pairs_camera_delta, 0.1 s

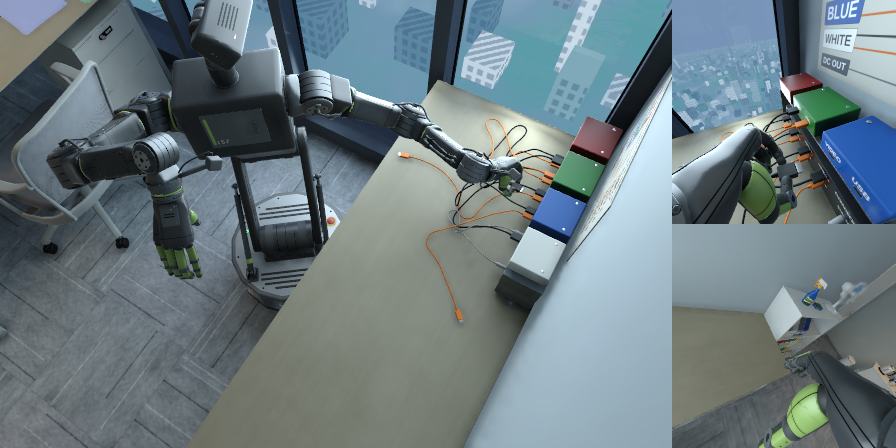R -290 48 1123, 8 44 89, 9 89 -45, 96, tips 15 -12 123, 21 106 124, 4 106 125, -13 107 122, -28 104 102. L 510 -104 1537, 48 60 64, -54 78 -32, 8, tips 17 -30 108, 18 -59 110, 7 -45 62, -10 -43 56, -22 -42 51. Base. Camera 1526, -8 -44 -89

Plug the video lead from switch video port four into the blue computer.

L: position x=+0 y=+0 z=+0 grip=-8 thumb thumb_x=+0 thumb_y=-17 thumb_z=-10 index index_x=+5 index_y=+23 index_z=-16 middle middle_x=+0 middle_y=+1 middle_z=+1 ring ring_x=+0 ring_y=+0 ring_z=+0 little little_x=+0 little_y=+0 little_z=+0 | base forward=+0 left=+0 turn_left=+0.0
